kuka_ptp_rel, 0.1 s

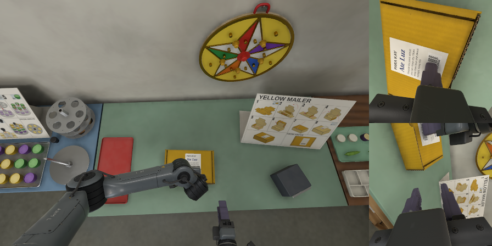R joints -48 24 -49 110 55 5 -81, 160 -150 147, 87 -2 -50, 50 -1 87, 40. L joints 31 11 -86 90 -55 -73 48, 298 -39 87, 31 0 -95, -95 2 -31, 0. Torso joints 611. Base. Head 0 69. Camera 216 0 938, 36 0 -93, 0 -100 0

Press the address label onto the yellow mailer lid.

L: GRIP(0.1)
